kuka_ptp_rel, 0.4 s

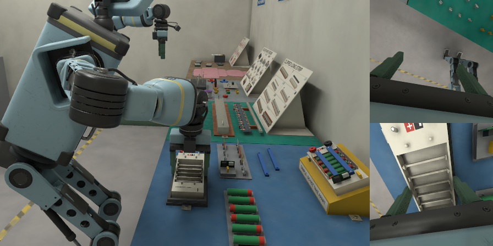R joints 131 80 -115 130 84 -77 -27, 371 -356 836, 0 3 -100, 97 -23 0, 82. L joints 34 106 16 115 114 -101 29, 364 447 1071, 0 0 -100, 0 -100 0, 110. Torso joints 375. Base. Camera 220 -1155 1257, 16 93 -32, 99 -16 2

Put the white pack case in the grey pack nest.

R: PTP_REL {A1 0.01, A2 0.54, A3 0.10, A4 0.35, A5 -0.07, A6 -0.38, A7 -0.29}
R: GRIP(79.0)
L: PTP_REL {A1 0.14, A2 -0.11, A3 -0.05, A4 0.03, A5 -0.05, A6 -0.10, A7 0.01}
